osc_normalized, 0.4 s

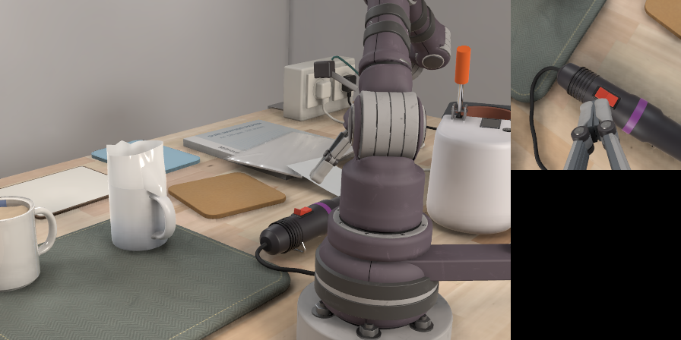R 252 31 1017, 0 57 -82, 100 0 0, 0. Camera -676 157 1340, 94 -3 -33, -3 -100 0

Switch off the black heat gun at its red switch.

[-0.004, 0.117, -0.151, 0.000, 0.000, 0.000, 1.00]
